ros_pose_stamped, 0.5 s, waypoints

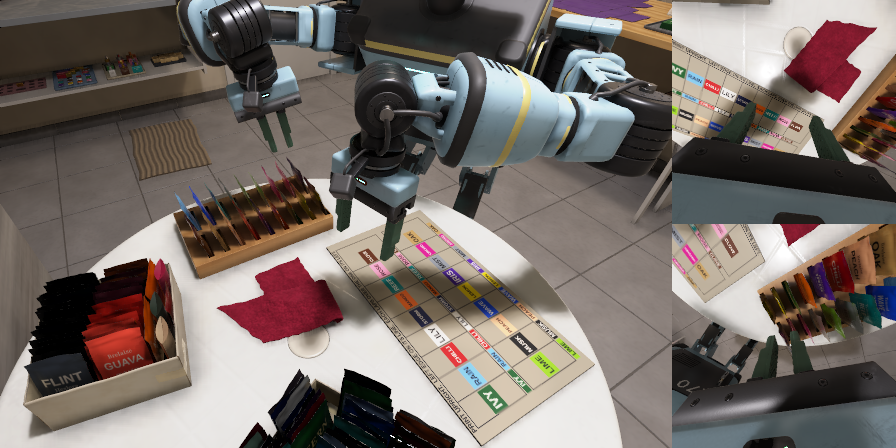R 483 -162 189, -18 10 -98, 71 -67 -20, 19. L 596 76 160, 7 -3 -100, -22 -97 2, 75. Base. Camera 991 267 570, -64 -39 -66, -52 85 0
right_pose: {position: {x: 0.4825, y: -0.1619, z: 0.1886}, orientation: {x: -0.912, y: -0.398, z: 0.064, w: 0.082}}
right_gripper: {position: 0.0188}
left_pose: {position: {x: 0.5965, y: 0.0756, z: 0.1599}, orientation: {x: 0.993, y: -0.113, z: 0.037, w: 0.013}}
left_gripper: {position: 0.0750}
base: {forward: 0.0000, left: 0.0000, turn_left: 0.000}

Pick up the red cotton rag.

right_pose: {position: {x: 0.4650, y: -0.1219, z: 0.1241}, orientation: {x: -0.853, y: -0.504, z: 0.069, w: 0.120}}
left_pose: {position: {x: 0.6591, y: -0.0200, z: 0.0697}, orientation: {x: 0.973, y: -0.216, z: 0.080, w: 0.021}}
base: {forward: 0.0001, left: 0.0001, turn_left: 0.000}
